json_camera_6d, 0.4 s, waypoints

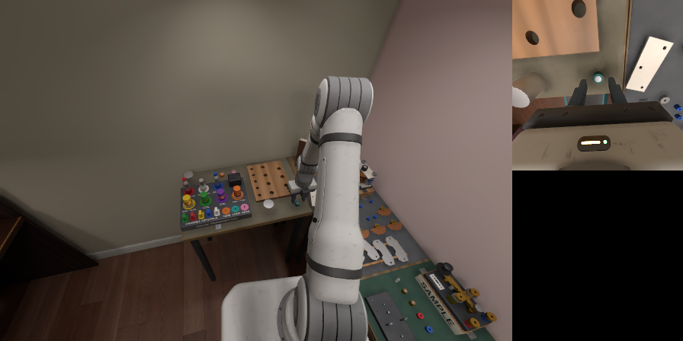R 191 132 930, 0 69 72, 97 -17 16, 40. Base. Camera 1528, 0 -69 -73
{"arm": {"position": [0.191, 0.132, 0.930], "rotation": [-0.232, -0.704, 0.671, 0.973, -0.167, 0.161], "gripper": 0.040}, "base": [0.000, 0.000, 0.000]}

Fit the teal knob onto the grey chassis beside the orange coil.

{"arm": {"position": [0.192, 0.140, 0.939], "rotation": [-0.234, -0.706, 0.669, 0.972, -0.170, 0.160], "gripper": 0.040}, "base": [0.000, 0.000, 0.000]}
